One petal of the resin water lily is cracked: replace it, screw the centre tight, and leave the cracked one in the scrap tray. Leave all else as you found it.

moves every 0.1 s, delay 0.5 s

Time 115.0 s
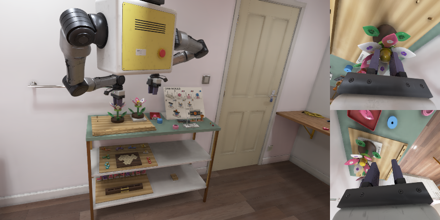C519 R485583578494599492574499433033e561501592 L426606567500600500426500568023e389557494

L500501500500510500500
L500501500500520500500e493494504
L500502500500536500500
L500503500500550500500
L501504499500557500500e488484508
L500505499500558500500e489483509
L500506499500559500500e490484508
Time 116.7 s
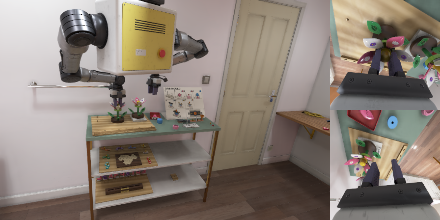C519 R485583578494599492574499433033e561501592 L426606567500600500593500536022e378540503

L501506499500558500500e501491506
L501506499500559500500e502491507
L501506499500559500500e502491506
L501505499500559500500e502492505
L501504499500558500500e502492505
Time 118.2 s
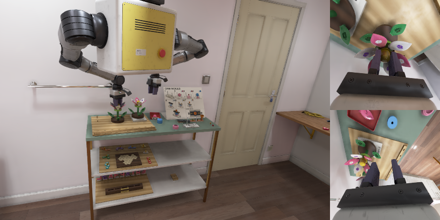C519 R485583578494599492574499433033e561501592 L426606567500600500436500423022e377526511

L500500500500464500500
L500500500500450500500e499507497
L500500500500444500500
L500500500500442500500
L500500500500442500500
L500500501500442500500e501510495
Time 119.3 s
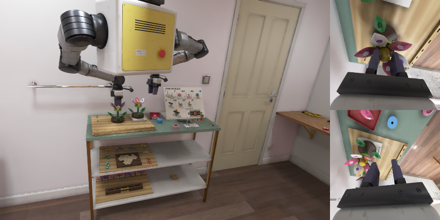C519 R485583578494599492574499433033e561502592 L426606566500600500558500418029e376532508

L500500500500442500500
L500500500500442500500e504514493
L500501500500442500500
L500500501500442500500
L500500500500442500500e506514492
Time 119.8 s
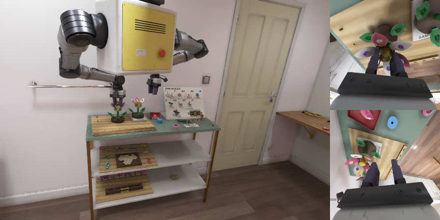C519 R485583578494599492574499433033e561501592 L426606566500600500600500508029e378539504

L500500500500442500500
L500500500500441500500
L501501500500442500500e510516491
L500500500500443500500
L500500500500447500500
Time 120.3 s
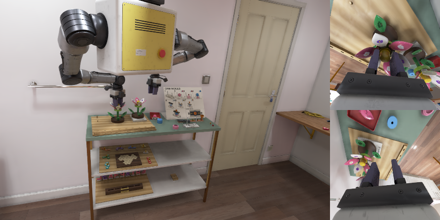C519 R485583578494599492574499433033e561502592 L426606566500600500543500590029e381547500

L500500499500454500500
L501500500500472500500
L500500500500489501500
hold
hold
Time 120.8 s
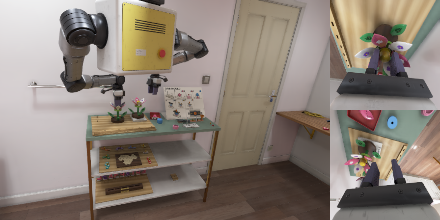C519 R485583578494599492574499433033e561502592 L426606566500600500446500584029e386555495

L500500500500501500471
hold
hold
L501500500
hold
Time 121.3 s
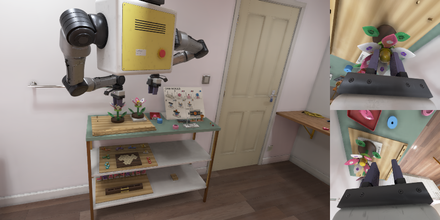C519 R485583578494599492574499433033e561502592 L426606566500600500426500567029e388557494

hold
hold
hold
L501500500500501499500
L500501500500509499500
L500502500500520500500
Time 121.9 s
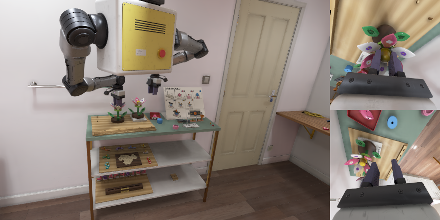C519 R485583578494599492574499433033e561502592 L426606566499600500427500568022e388557494

L500503500500536500500
L500504500500550500500
L500505500500557500500e488485508
L500506499500559500500e488484509
L500506499500559500500e490485509
L500507499500558500500e492486508
L500507499500558500500e494486508
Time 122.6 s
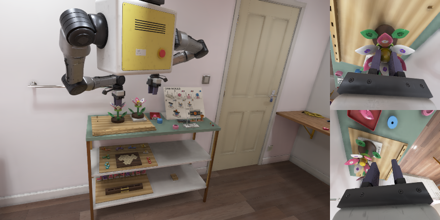C519 R485583578494599492574499433033e561501592 L426606566500600500456500590022e385554496

L500507499500558500500e495487507
L500507499500559500500e496487507
L500507499500559500500e496487507
L500507499500558500500e497488507
L500507499500558500500e498489507
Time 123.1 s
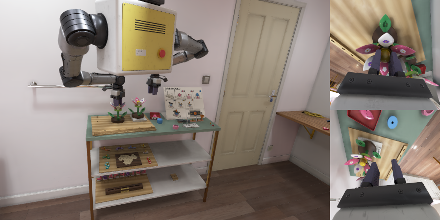C519 R485583578494599492574499433033e561502592 L426606567500600500555500583022e380546501

L500507499500558500500e499489506
L500507499500559500500e499489506
L500507499500559500500e500490506
L500507499500559500500e500491505
L500507499500558500500e501491505
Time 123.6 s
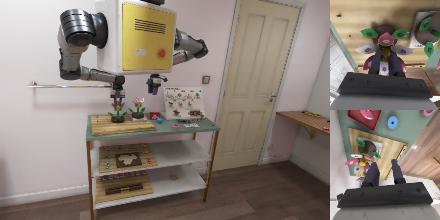C519 R485583578494599492574499433033e561502592 L426606567500600500600500495022e378538505

L500507499500559500500e501492505
L499506499500559500500e501492505
L499505499500558500500e501492505
L499504499500554500500e501492504
L499503500500546500500e502494504
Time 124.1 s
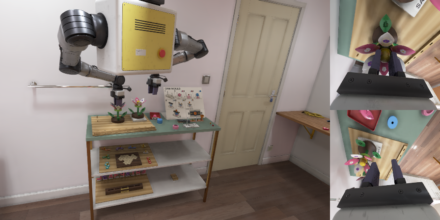C519 R485583578494599492574499433033e561501592 L426606567500600500546500411022e377531508

L499503500500529500500
hold
hold
hold
L500502500501500500510
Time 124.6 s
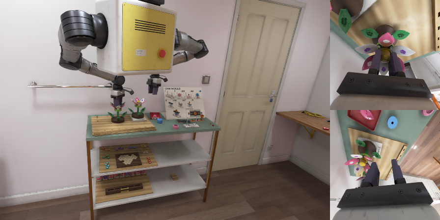C519 R485583578494599492574499433033e561502592 L426606566500600500450500413022e377526511

L500501499501498500508
L500500500500491500500
L500500500500480500500
L500500500500464500500
L499500500500450500500e499507496
L499501500500443500500
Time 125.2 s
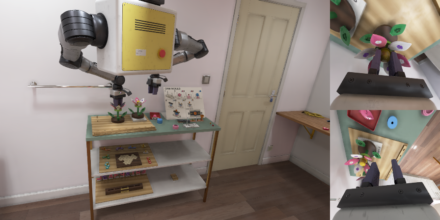C519 R485583578494599492574499433033e561502592 L426606566500600500436500423022e377526511

L500500500500442500500
L500500500500442500500
L500500500500442500500e501510495
L500501500500442500500
L500501500500442500500
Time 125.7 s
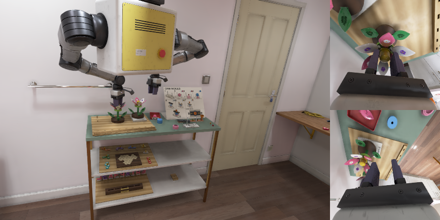C519 R485583578494599492574499433033e561501592 L426606566500600500489500401030e377529509

L500500500500442500500
L500500500500442500500e502512494
L501500500500442500500
L500500500500442500500
L500500500500442500500e504514493
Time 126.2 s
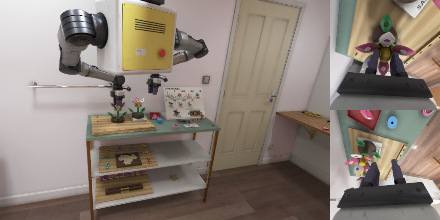C519 R485583578494599492574499433033e561501592 L426607566500600500580500440030e377535506

L500501500500442500500
L500500500500442500500
L500500500500442500500e507514492
L500500500500442500500
L500500500500442500500
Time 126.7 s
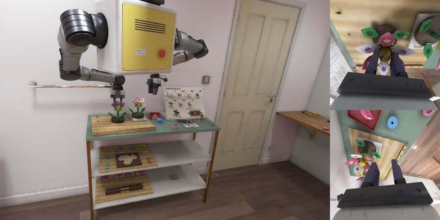C519 R485583578494599492574499433033e561501592 L426606566500600500592500539030e379543502

L501501499500442500500e510516492
L500500500500442500500
L500500500500446500500
L500500500500454500500
L500501500500472500500
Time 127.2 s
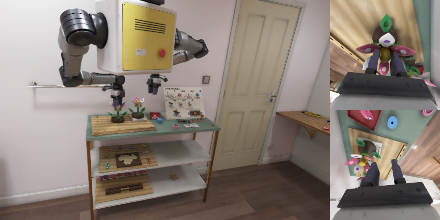C519 R485583578494599492574499433033e561501592 L426606566500600500513500599030e383551498

hold
hold
hold
L501499501500500500470
hold
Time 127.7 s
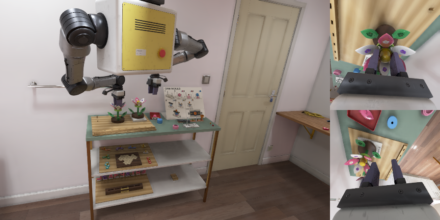C519 R485583578494599492574499433033e561501592 L426606566500600500429500570030e388558494

hold
hold
hold
hold
hold
hold
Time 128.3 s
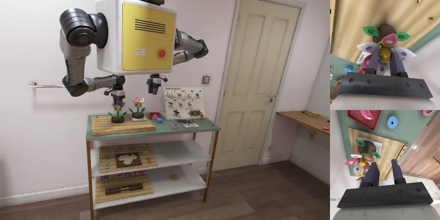C519 R485583578494599492574499433033e561501592 L426606566500600500426500568024e389558494

L500501500500505500500
L501502500500514500500
L501503499500528500500
L501504499500544500500
L500505499500554500500
L500505499500558500500e488485509
L500506499500559500500e488484509
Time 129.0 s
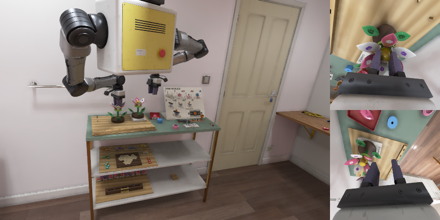C519 R485583578494599492574499433033e561501592 L426606566500600500430500571023e388557494

L500507499501559500500e491485509
L501507499501559500500e493486508
L501507499500559500500e494486508
L501507500500558500500e495487508
L501507500500559500500e496487507
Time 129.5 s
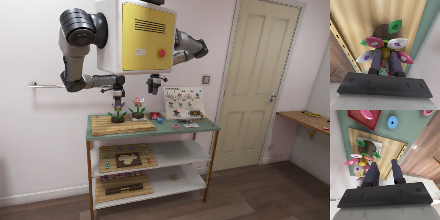C519 R485584578494599492574499433033e561502592 L427607566500600500506500600022e383550498

L501507500500559500500e497488507
L501507500500559499500e497488506
L501507500500559499500e499489507
L501507500500559500500e499488506
L501507500501559500500e500490506
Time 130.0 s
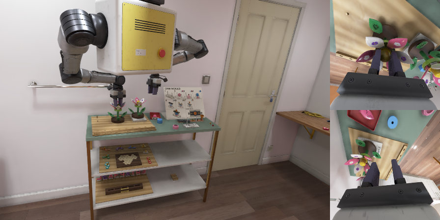C519 R485584578494599492574499433033e561502592 L426607566500600500589500545022e379542503

L501507500500558500500e501491506
L501507499500558500500e501491506
L501507499500559500500e501491506
L502507499500559499500e502491506
L502506499500559500500
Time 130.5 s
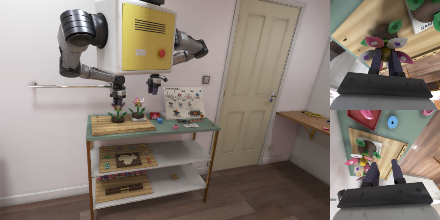C519 R485583578494599492574499433033e561501592 L426607566500600500584500445022e377535506

L502505499500556500500
L501504499500552500500
L501503499500539499500
L501503499500520500500
hold
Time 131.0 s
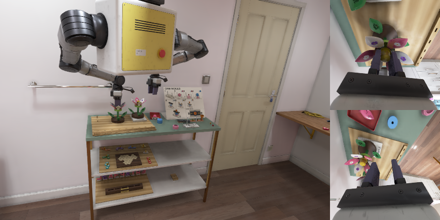C519 R485583578494599492574499433033e561501592 L426607566500600500496500400023e377529510

hold
L501502499500500499510
L502501498500499499507
L502501498500491500500
L501501499500480500500e501502500
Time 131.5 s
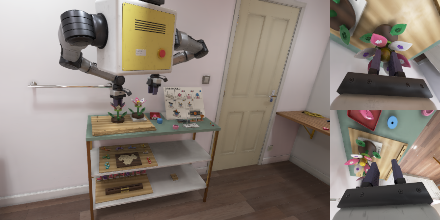C519 R485583578494599492574499433033e561502592 L426607567500600500436500423023e377527511

L500501500500464500500
L499500500500450500500
L500500500500443500500e499509495
L500500500500442500500
L500500501500442500500
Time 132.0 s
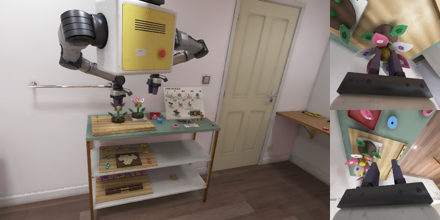C519 R485583578494599492574499433033e561502592 L427607566500600500447500415030e377527511

L500500500500442500500
L500500500500442500500e501511494
L500501500500442500500
L500501500500441500500
L500501499500441500500e502513493
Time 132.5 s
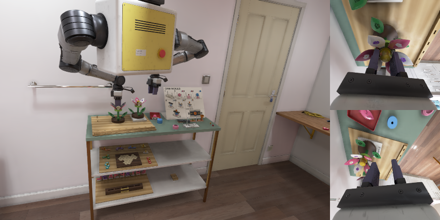C519 R485583578494599492574499433033e561502592 L427607566500600500539500408030e377532508

L500500500500442500500
L500499500500442500500
L501500500500442500500e504514492
L500500500500442500500
L499501500500442500500
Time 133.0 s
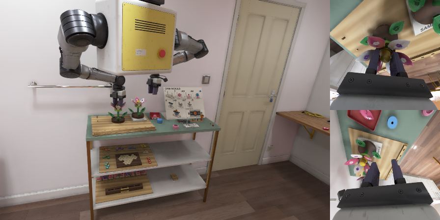C519 R485583578494599492574499433033e561502592 L427607566500600500599500488030e378539504

L500501500500442500500e507515491
L501500500500442501500
L500500500500442501500
L500501499500442500500e510516491
L500500500500443500500
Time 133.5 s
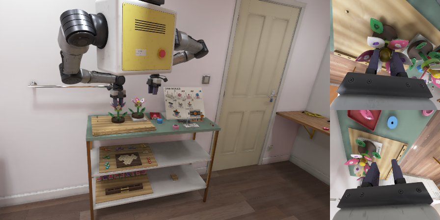C519 R485583578494599492574499433033e561502592 L427607566500600500561500580030e380546500

L500499501500447500500
L501500500500454500500
L500501500500471500500
hold
hold
